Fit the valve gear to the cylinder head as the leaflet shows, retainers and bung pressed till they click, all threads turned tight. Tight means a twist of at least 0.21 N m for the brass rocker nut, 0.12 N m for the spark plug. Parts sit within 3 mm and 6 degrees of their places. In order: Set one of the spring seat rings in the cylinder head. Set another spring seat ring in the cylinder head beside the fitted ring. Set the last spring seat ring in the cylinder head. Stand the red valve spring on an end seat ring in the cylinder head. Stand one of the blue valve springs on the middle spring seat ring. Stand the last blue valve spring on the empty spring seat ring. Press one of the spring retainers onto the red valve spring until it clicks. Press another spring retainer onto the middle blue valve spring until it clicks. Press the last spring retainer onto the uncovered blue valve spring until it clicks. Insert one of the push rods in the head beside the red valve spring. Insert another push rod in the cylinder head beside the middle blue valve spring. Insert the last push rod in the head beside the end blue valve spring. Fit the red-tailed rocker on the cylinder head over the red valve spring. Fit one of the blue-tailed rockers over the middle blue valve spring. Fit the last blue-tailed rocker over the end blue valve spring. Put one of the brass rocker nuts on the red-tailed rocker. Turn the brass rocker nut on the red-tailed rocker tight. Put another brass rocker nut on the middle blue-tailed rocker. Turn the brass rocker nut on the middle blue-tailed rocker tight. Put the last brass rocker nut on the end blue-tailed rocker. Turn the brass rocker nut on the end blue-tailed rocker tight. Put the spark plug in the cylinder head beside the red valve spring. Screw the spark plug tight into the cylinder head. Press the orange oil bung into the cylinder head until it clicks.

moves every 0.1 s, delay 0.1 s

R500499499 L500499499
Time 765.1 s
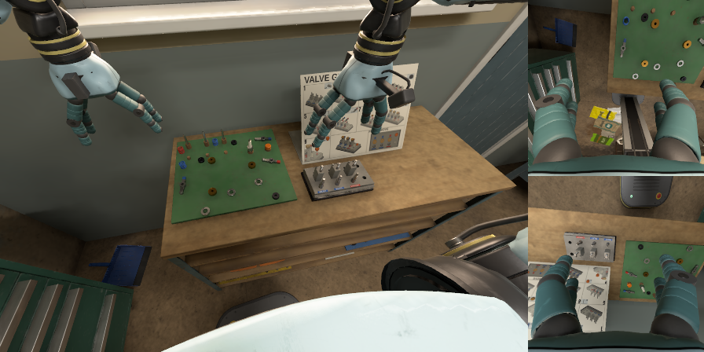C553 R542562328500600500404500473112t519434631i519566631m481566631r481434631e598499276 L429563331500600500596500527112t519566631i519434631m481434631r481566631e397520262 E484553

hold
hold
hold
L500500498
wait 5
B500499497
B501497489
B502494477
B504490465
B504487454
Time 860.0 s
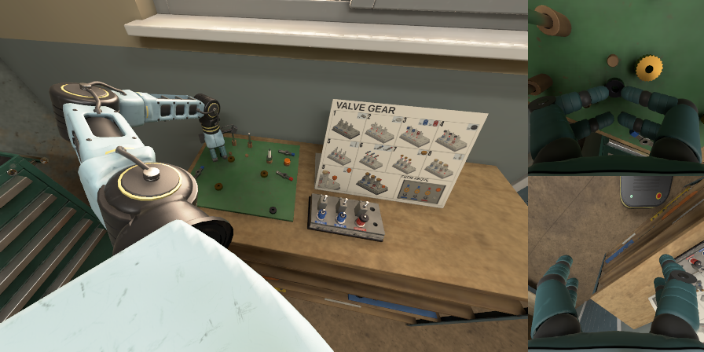C550 R605563230500600500438500578112t519434631i519566631m481566631r481434631e579500158 L457633390500600500538500407013t519513609i519484609m481490607r481510607e419548329 E551550

L542465467500488500500
L555473457500484500500e498502499
L563479451500482500500
L567483448500481500500
L568485446500481499500
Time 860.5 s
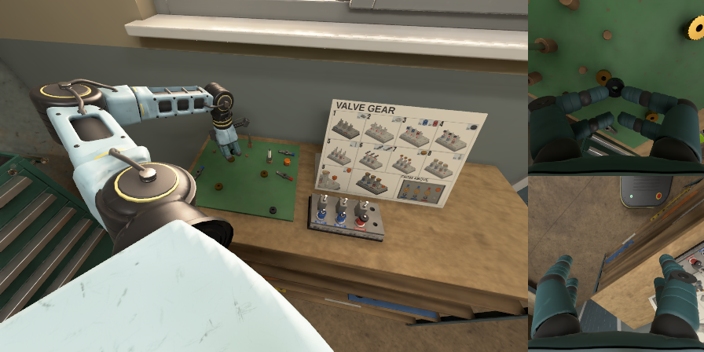C550 R605563230500600500438500578112t519434631i519566631m481566631r481434631e579500159 L472622378500600501552501414013t519513609i519484609m481490607r481510607e418547328 E551550

L569485446499481499500
L569486446499481499500
L569486445499481499500
L568486446499480499500
L568486446500480499500
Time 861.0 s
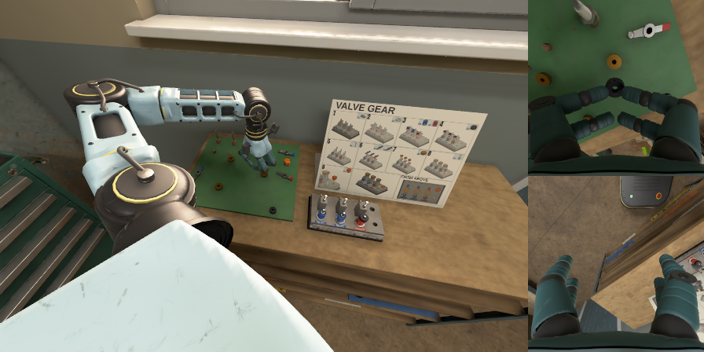C550 R605563230500600500438500578112t519434631i519566631m481566631r481434631e579500159 L502616355500600501574501432013t519513609i519484609m481490607r481510607e430551338 E551550

L568486446500481500500
L568485446500481500500e570511527
L568485446499481499500e575507522
L568485446499480499500
L567486446500480499500
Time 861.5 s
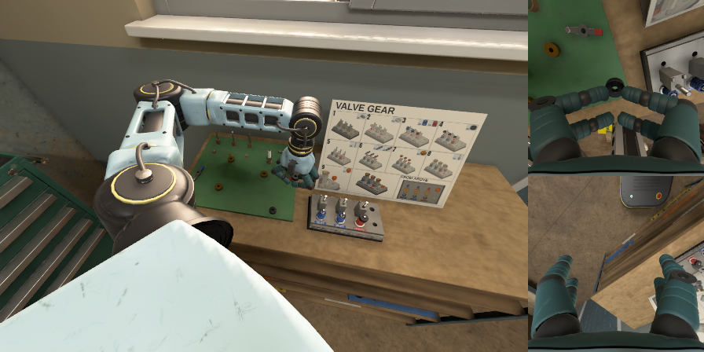C550 R605564230500600500438500578112t519434631i519566631m481566631r481434631e578501159 L529610334499600501589501454013t519513609i519484609m481490607r481510607e457555348 E551550

L567486446500481499500
L565488449500482499500
L552500458500485499500
L537512470500489499500
L520515482
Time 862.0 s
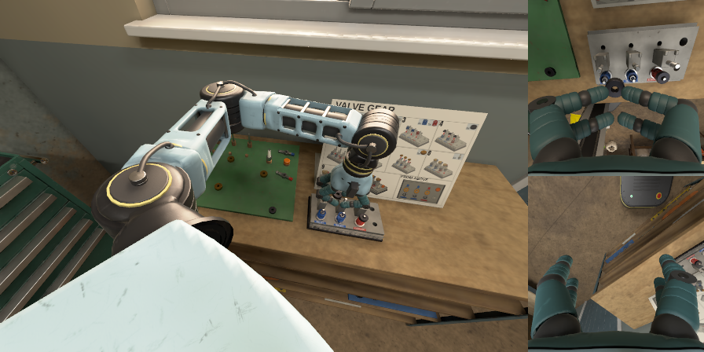C550 R604563230500600500438500578112t519434631i519566631m481566631r481434631e578500159 L553607315499600501597501476013t519513609i519484609m481490607r481510607e485557346 E551550

L509511492
hold
hold
hold
hold
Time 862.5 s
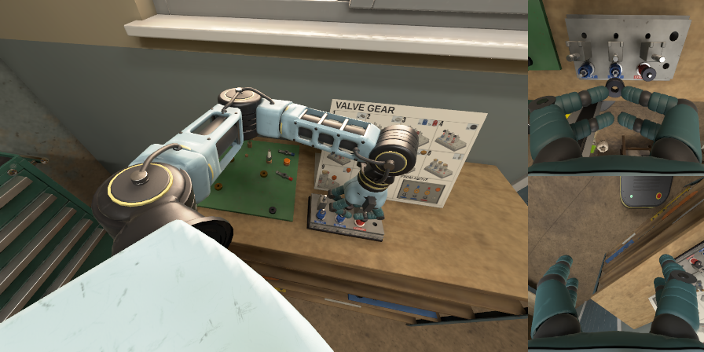C550 R604563230500600500438500578112t519434631i519566631m481566631r481434631e578500159 L557610312500600501598500480013t519513609i519484609m481490607r481510607e488558345 E551550

hold
hold
L498500500
L497500501
hold
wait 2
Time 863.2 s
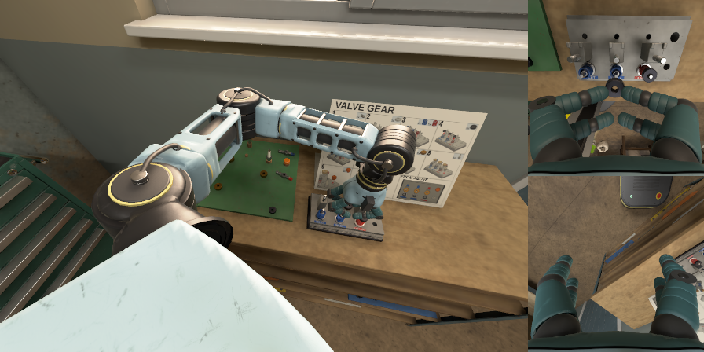C550 R604563230500600500438500578112t519434631i519566631m481566631r481434631e578500159 L556610312500600500598500480013t519513609i519484609m481490607r481510607e488558345 E551550

hold
L500512499
L500524499499499500500
L500530499
L500528500
L499520500
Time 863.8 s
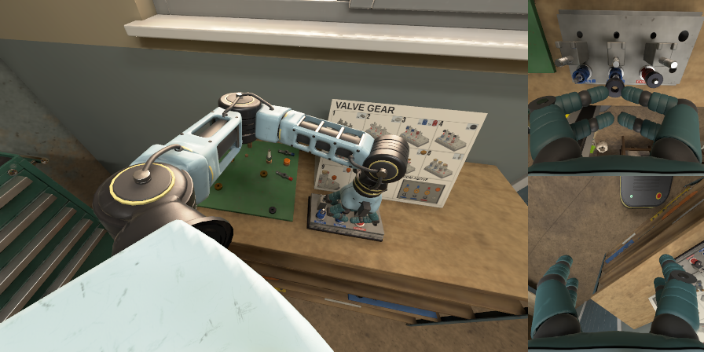C550 R604563230500600500438500578112t519434631i519566631m481566631r481434631e578500159 L557618312500600500598500481013t519513609i519484609m481490607r481510607e488562345 E551550

L499513499
L499509499
L499508499
L499509500
L498509500
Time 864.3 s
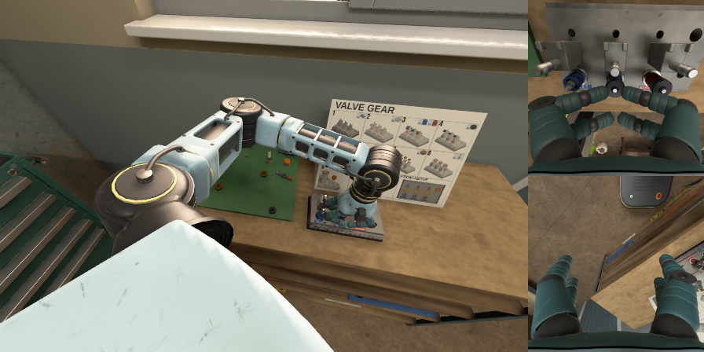C550 R604563230500600500438500578112t519434631i519566631m481566631r481434631e578500159 L557622312500600500598500481013t519513609i519484609m481490607r481510607e488563345 E551550

L498511500t500497499i500506497
L498513500
L498515500
L498517500
hold
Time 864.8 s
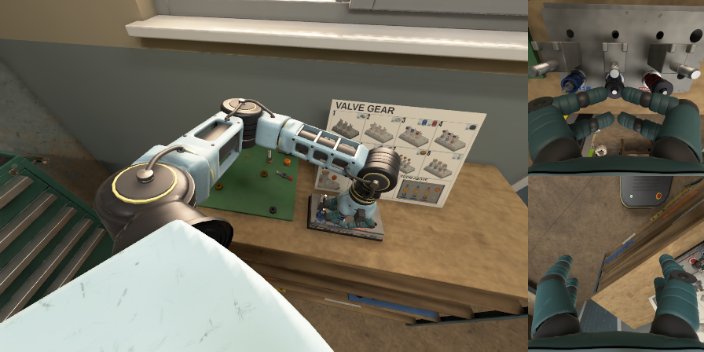C550 R605563231500600500438500578112t519434631i519566631m481566631r481434631e579500160 L558623313501600501598499481013t519513607i519483606m481490607r481510607e488564345 E551550

L498516500
hold
L497515500498500501500
L497512500
L497508500
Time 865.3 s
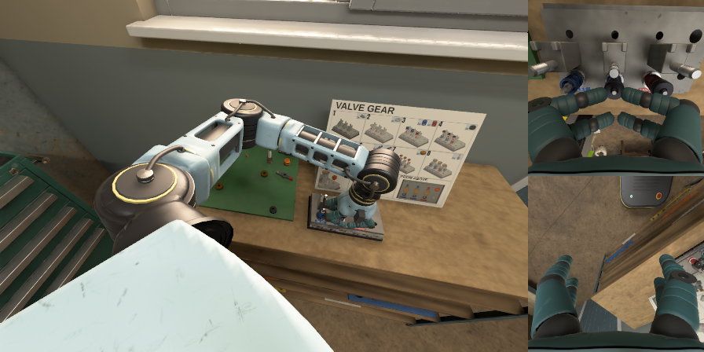C550 R605563231500600500438500578112t519434631i519566631m481566631r481434631e579500160 L558624313501600502598499481013t519513606i519483605m481490607r481510607e489564345 E551550

L497504500
L497500500e501497500
L498497500
L498494499
L498492499
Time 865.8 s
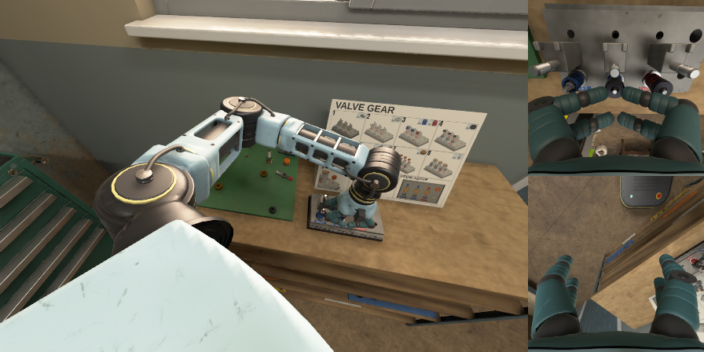C550 R605563230500600500438500578112t519434631i519566631m481566631r481434631e578500159 L557623312500600501598500481013t519513609i519484608m481490607r481510607e488563345 E551550

L498490499
L499487499
L498487499t500497498i500503499m500501500r500499500
L499487500t500498499i500502500
L499486500t500501501i500498503m500499502r500501502
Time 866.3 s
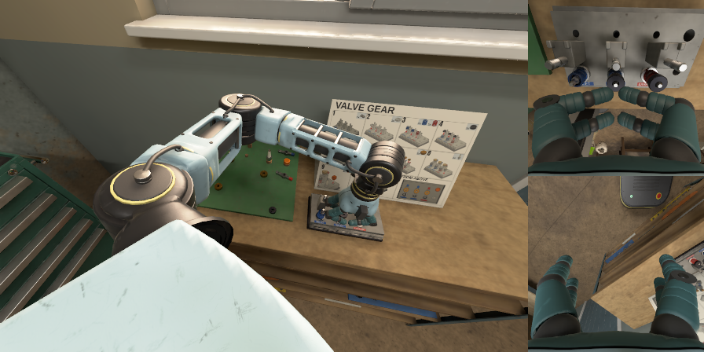C550 R604563230500600500438500578112t519434631i519566631m481566631r481434631e578500159 L557618312500600500598500481003t519510607i519490606m481491607r481509607e487561345 E551550

L500484500t500499500i500501501m500501500r500499500
L499484500t500501501i500499501m500499501r500501501
L499488500t500499499i500502499m500502499r500498499
Lt500500501i500500501m500499501r500501501
Li500501500m500501500r500499500
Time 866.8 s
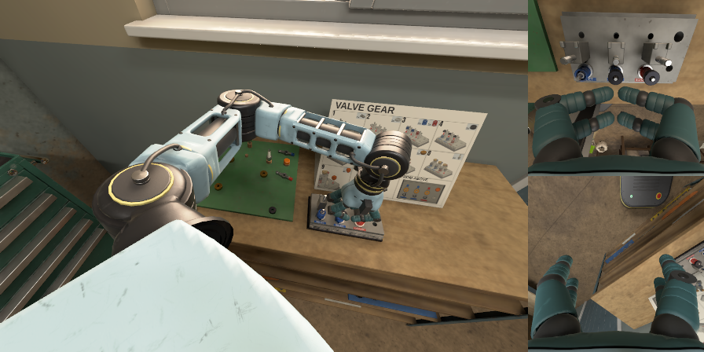C550 R604563230500600500438500578112t519434631i519566631m481566631r481434631e578500159 L557613312500600500598500481003t519509608i519490607m481491607r481509607e488559345 E551550

Li500500502m500499502r500501502
L498499500t500505500i500496501m500495501r500505501
L490494502t500515500i500486501m500485501r500515501
L478489505
L460497509i500489500
L442513514500501500500t500504500m500495500
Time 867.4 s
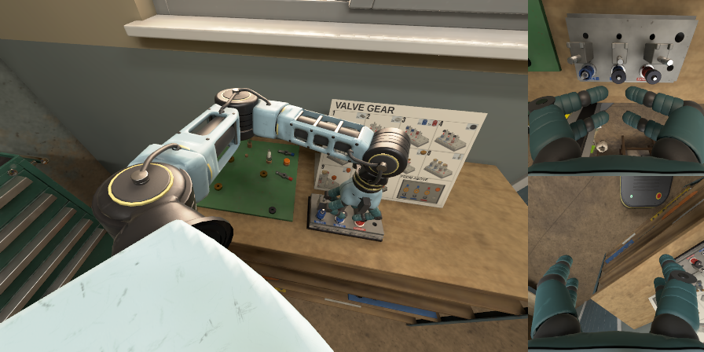C550 R604563230500600500438500578112t519434631i519566631m481566631r481434631e578500159 L554612313500600500598500481023t519521609i519481609m481481609r481519609e485558346 E551550

L430528516
L423536518
L421539518500501501500
L422539518
L430535515500501501500
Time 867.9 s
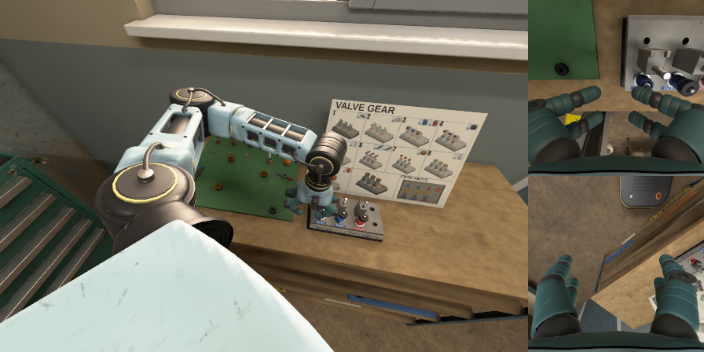C550 R605563230500600500438500578112t519434631i519566631m481566631r481434631e578500158 L526623320501600500598499480033t519525609i519476609m481476609r481524609e452559346 E551550

L441529512500501501500
L460519508
L477510504
hold
hold
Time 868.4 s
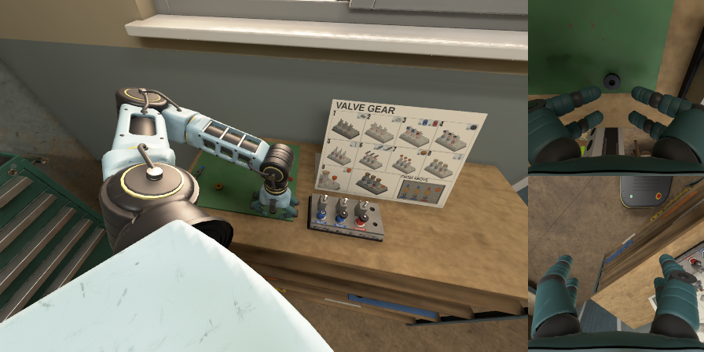C550 R605563230500600500438500578112t519434631i519566631m481566631r481434631e579500159 L509632325500600500598500479033t519525609i519476609m481476609r481524609e437556342 E551550

hold
hold
L499506499
L499511498
L500513498
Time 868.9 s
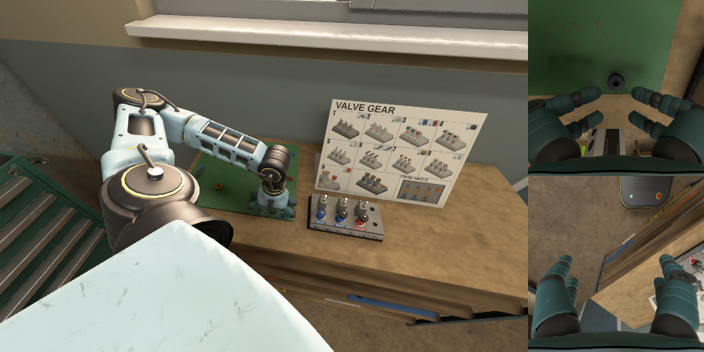C550 R605563230500600500438500578112t519434631i519566631m481566631r481434631e578500159 L508633325500600500598500479033t519525609i519476609m481476609r481524609e436556341 E551550

L500512498
L500509498
L499507499
L499504499
hold
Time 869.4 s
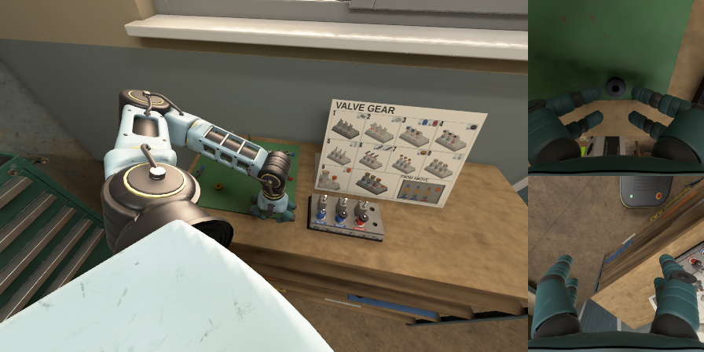C550 R605563230500600500438500578112t519434631i519566631m481566631r481434631e578500159 L508637324500600500598500479033t519525609i519476609m481476609r481524609e437558342 E551550

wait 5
L500500499
hold
hold
hold
Lt500495500i500505500m500505500r500495500
hold
Lt500495500i500505500m500505500r500495500
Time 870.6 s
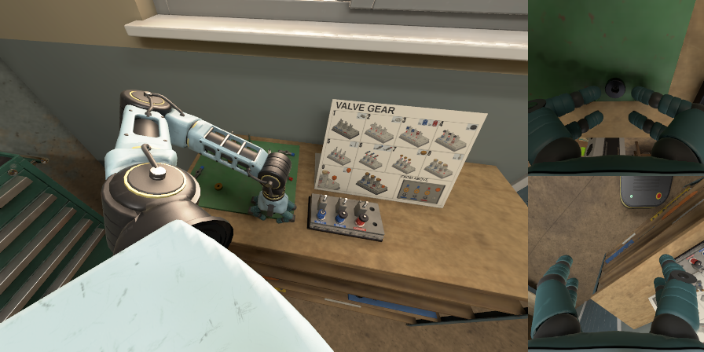C550 R605563230500600500438500578112t519434631i519566631m481566631r481434631e578500159 L508638324500600500598500479029t519523609i519477609m481478609r481522609e438558342 E551550

Lt500495500i500505500m500505500r500495500
Lt500495500i500505500m500505500r500495500
Lt500495500i500505500m500505500r500495500
Lt500495500i500505500m500505500r500495500
Lt500501500i500499500m500505500r500495500
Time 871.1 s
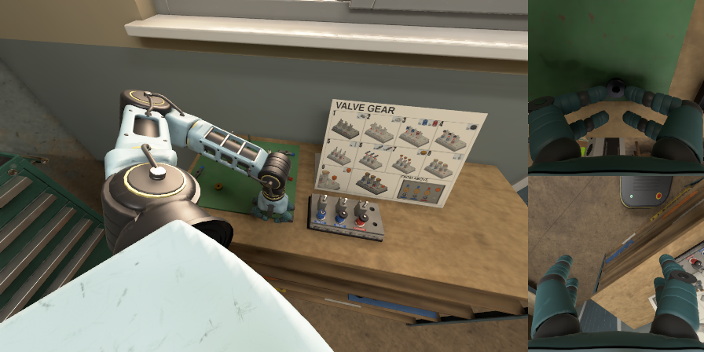C550 R605563230500600500438500578112t519434631i519566631m481566631r481434631e578500159 L508638324500600500598500479016t519516609i519483609m481484609r481516609e438558342 E551550

Lt500499500i500501499m500501500r500499500
Lt500499499i500503498m500501499r500499499
Lt500497499i500505498m500502498r500498498
Li500505498
L500497499t500497499
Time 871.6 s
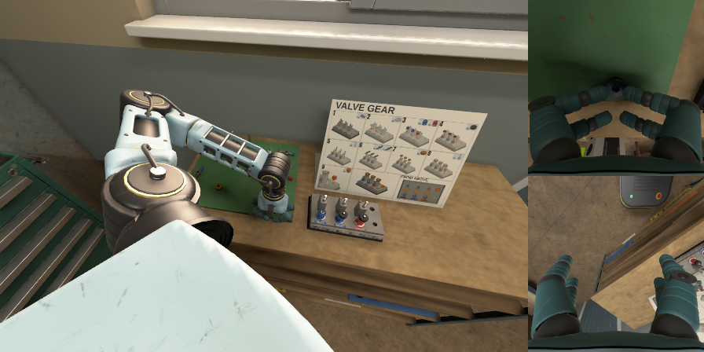C550 R605563230500600500438500578112t519434631i519566631m481566631r481434631e578500159 L508637324500600500598500479013t519514608i519485608m481488608r481512608e438558342 E551550

L500492499i500505498m500502499
L505483498
L515472496i500504498m500500501
L531463491t500498499m500499501r500501501
L549459487i500503498e550503518
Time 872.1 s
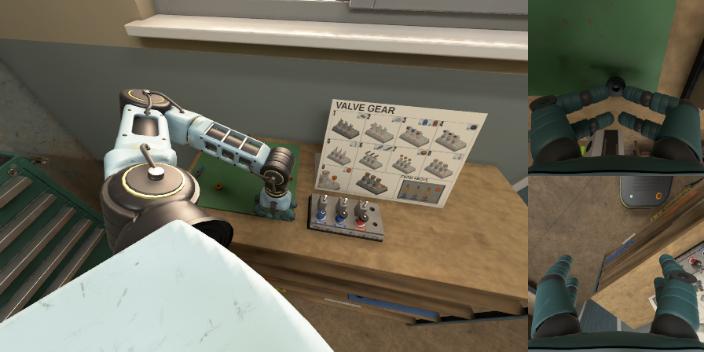C550 R605563230500600500438500578112t519434631i519566631m481566631r481434631e579500159 L512630323500600500598500479013t519514609i519485609m481490607r481511607e440557343 E551550

L563457483500499500500
L571457482
L568460481
L558465483500499500500
L542474487
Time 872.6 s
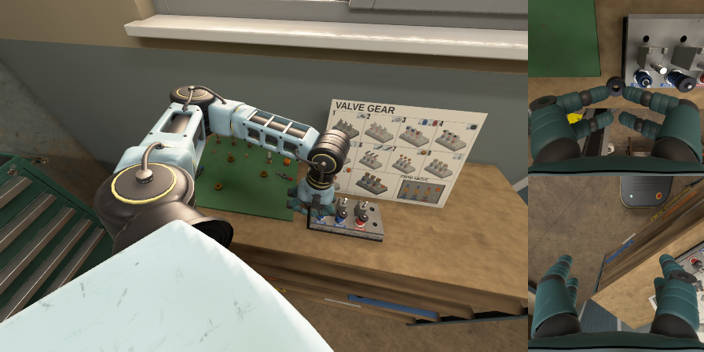C550 R605563230500600500438500578112t519434631i519566631m481566631r481434631e578500159 L535616317499600500598501480013t519514609i519485609m481489608r481511608e462558348 E551550

L524484491
Lt500497499i500504498m500501500r500499500
Lt500498499m500500499
L500499500500500499500m500500499
L499500500m500499500
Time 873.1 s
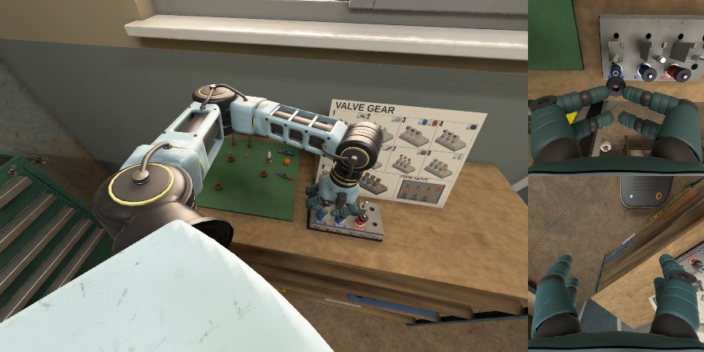C550 R605563230500600500438500578112t519434631i519566631m481566631r481434631e578500159 L543611315499600500598501480013t519514609i519485609m481490607r481511608e475558348 E551550

hold
L499507499
L499519499500500499500
L499527499
L498529499
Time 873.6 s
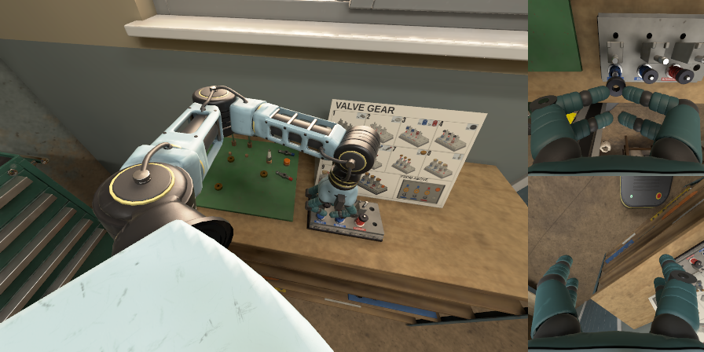C550 R605563230500600500438500578112t519434631i519566631m481566631r481434631e578500159 L543615315500600500598500480013t519514609i519485609m481489607r481510608e474559348 E551550

L498523499
L499516500
L499511500m500501500
L499509500
L499508500
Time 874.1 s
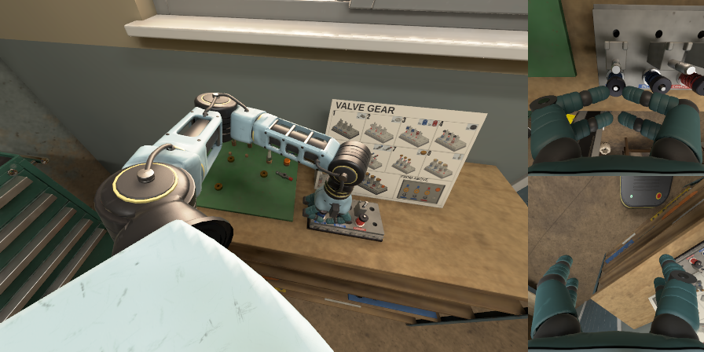C550 R605563230500600500438500578112t519434631i519566631m481566631r481434631e578500159 L543622315501600500598500480013t519514609i519485609m481489607r481510608e474562348 E551550

L500508500
L500510500
L499513500
L499515500t500497500
L499517500t500497500m500501500r500499499
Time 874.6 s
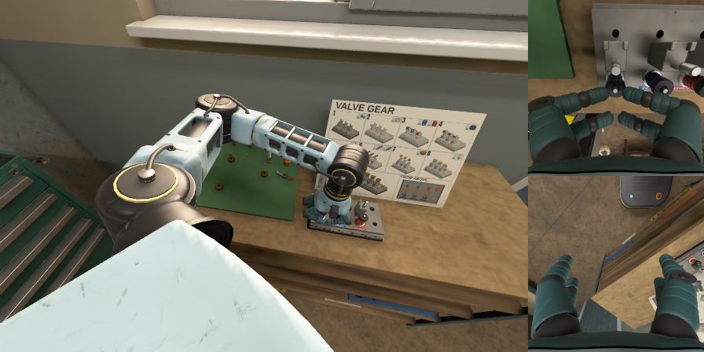C550 R605564231500600500438500578112t519434631i519566631m481566631r481434631e579500160 L544623316501600502598499480013t519514607i519484607m481490607r481510608e475563348 E551550

L499517500i500505500m500501499
Li500506500
hold
hold
L498514500
L498511500
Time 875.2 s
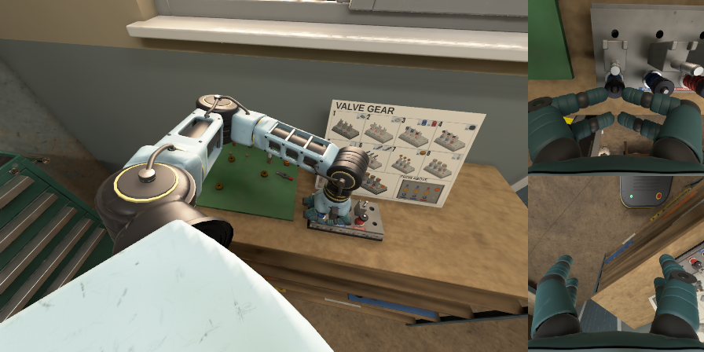C550 R605564231500600500438500578112t519434631i519566631m481566631r481434631e579501160 L544624316502600503598498480013t519514606i519484605m481491607r481510607e475563349 E551550

L498507500
L498502500
L498499500
L499496500
L499493500
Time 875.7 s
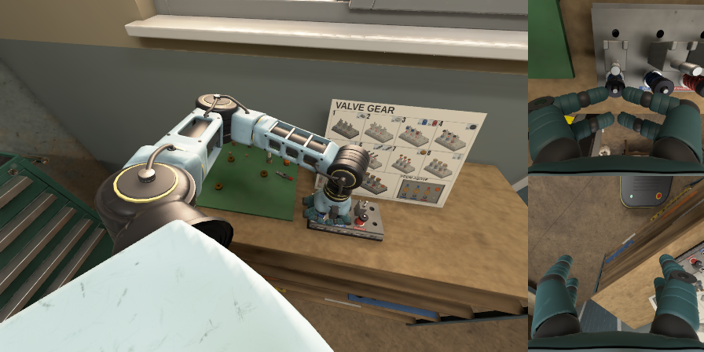C550 R605563231500600500438500578112t519434631i519566631m481566631r481434631e578500159 L543623315501600501598499480013t519514608i519484607m481491607r481510607e474563348 E551550

L499491500t500497499
L499489500i500506497
L499487499i500506497r500499500
L499487499t500498500m500501500
L499486499t500499501i500500502m500499502r500501502
